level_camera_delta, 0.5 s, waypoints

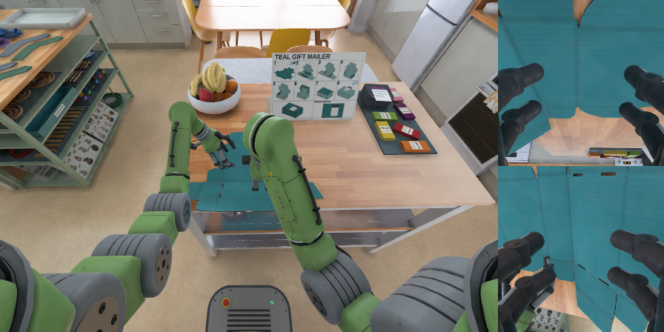R 36 522 339, 0 95 31, 0 31 -95, 55, tips 18 -38 146, 18 33 146, -18 32 146, -18 -32 146. L -81 662 509, 50 86 1, -1 0 100, 67, tips 19 44 147, 18 -39 147, -18 -45 147, -18 45 147. Base. Head 0 55. Camera 733, 0 82 57, 100 0 0

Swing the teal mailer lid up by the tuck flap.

R502501657498500500513t500496501i500510501m500510501r500489501 L394475453499500538493t500494499i500504499m500508499r500492499 B500500500 E501500
